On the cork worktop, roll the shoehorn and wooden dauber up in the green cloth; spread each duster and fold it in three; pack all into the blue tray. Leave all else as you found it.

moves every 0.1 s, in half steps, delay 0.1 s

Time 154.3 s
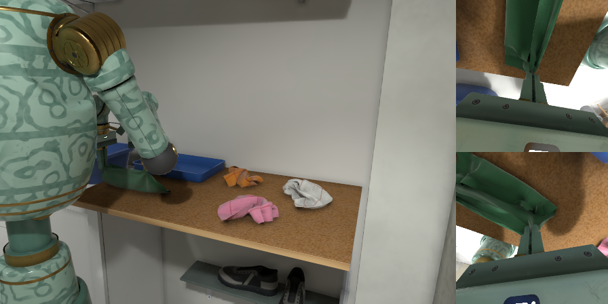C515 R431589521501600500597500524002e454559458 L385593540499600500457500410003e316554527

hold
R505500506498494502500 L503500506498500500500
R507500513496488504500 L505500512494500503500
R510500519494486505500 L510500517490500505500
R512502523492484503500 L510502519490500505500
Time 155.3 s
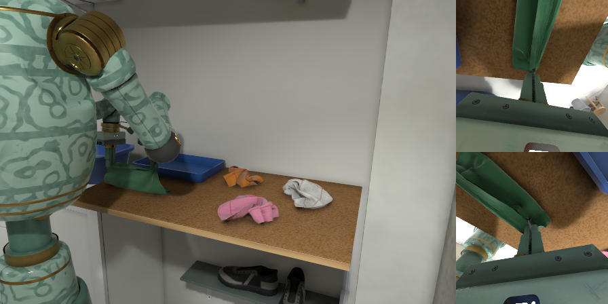C515 R435590530494599489589510545002e455554467 L389594548493599486457485411003e324550532

R514508525493482507500e492484529 L510506521490502505500
R512514525493480509500e480486528 L510510523491500507500
R512516527493480507500e475484530 L510512523489500507500
R512518525493482507500e471486531 L510514523488500505500
R512520523495482506500e471484531 L510516521490500505500
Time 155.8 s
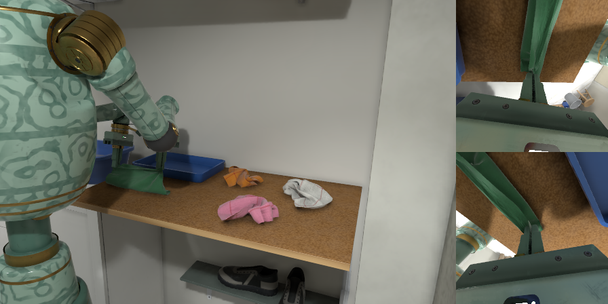C515 R439594537490597480578520559002e452549476 L392597554488596475458472413003e333546535

R510522519495482506500e472484528 L508516517490500505500
R510520517497482506500e472482526 L507516513492500505500
R509524515497482506500e472482526 L505518514492500505500
R509526513497484506500e472478526 L505520512492500505500
R507528511497486506500e474474526 L503520510494500505500
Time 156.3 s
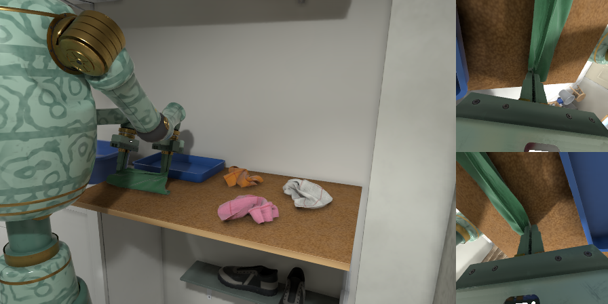C515 R441600542486595473565529570002e444544484 L394602559484593466460462417003e344542535

R505524510498486504500e482470528 L503518508496500502500
R505520508498488502500 L503516506496500502500
R505514506500492502500 L500512504
R502508504500494502500 L500506504
R502502500
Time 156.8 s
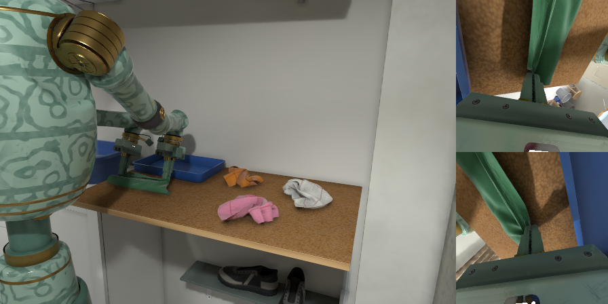C515 R442606544485594469556534575002e440536492 L395606561482591462461458418003e352538535

hold
hold
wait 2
R502504500502500500500 L498502500
R502508500504498500500 L498506500502500500500
R502510500504496498500 L500510500504502498500
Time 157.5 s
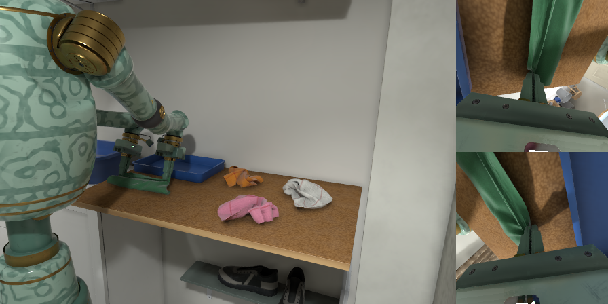C515 R442607544485594470556533576002e440535492 L395607561482591462461458418003e353537535

R504510500504496498500 L500510502506502497500
R502510500 L500508502506500497500
R502510500502498500500 L500508502
L498504500502500500500
R502500500 L498500500
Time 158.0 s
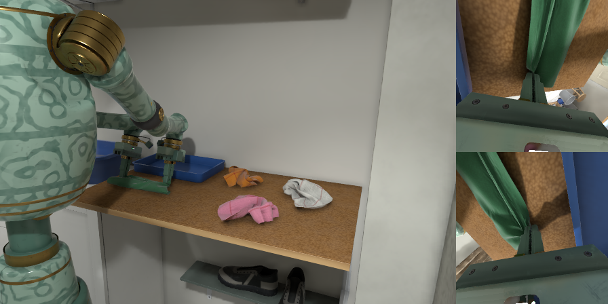C515 R442609544486595472554531578002e440536491 L395609561484592466460462417003e351539534

hold
hold
hold
R502500500500500498522 L498500500500500500521
hold
hold
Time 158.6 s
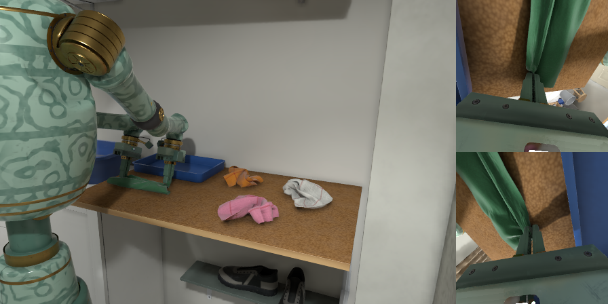C515 R443610544487595472554531578020e440536492 L395609561484593466460462417005e351539534

hold
hold
hold
hold
R500498500502498500500 L500498502502500500500
R503494506506498499500 L505494508508500497500
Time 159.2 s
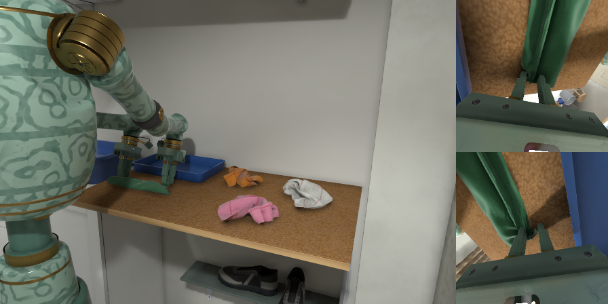C515 R443610545487595472554531579024e440536492 L395609561484593466460462416023e351539534

R507490511510496497500 L507488513512500495500
R509484511514496495500 L507484513515500493500
R507478507517494492500 L507478509519500490500
R496468500517492492500 L506468501521500490500
R487460491517490492500 L505462490521500490500
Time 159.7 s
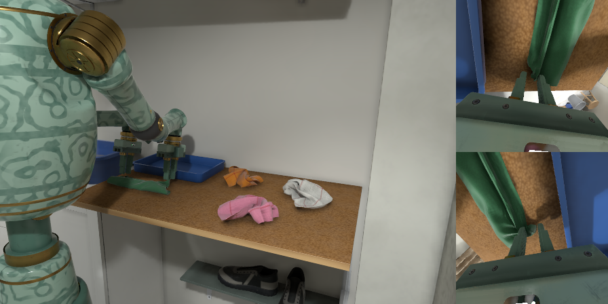C515 R444606547492598483551519584024e440543486 L397605564490597479458477412024e345542535

R483464485516490495500 L507464483519500490500
R478472482512492495500 L506470479515500491500
R476480478510494497500 L506478475511500493500
R474486474508496497500 L504484474508500495500e485516487
R473488470506496497500 L504488472508500497500
